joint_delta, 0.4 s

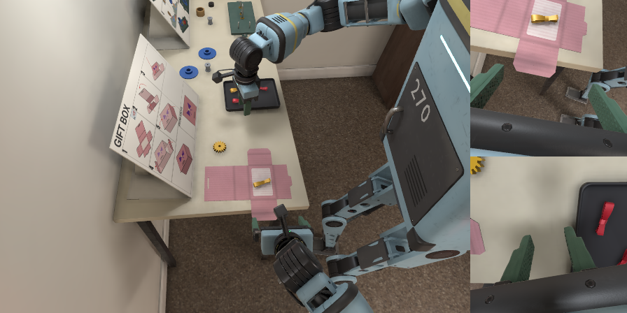R joints 54 47 -59 96 61 -88 19, 440 -299 854, -1 0 -100, 37 -93 -1, 40. L joints 26 43 -46 114 69 -57 -43, 335 97 850, 7 -70 -71, -100 -10 -1, 110. Torso joints 509. Base. Camera 434 380 1574, 3 -55 -83, -100 -6 1

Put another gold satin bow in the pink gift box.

R512556534381548534326500 B500500500
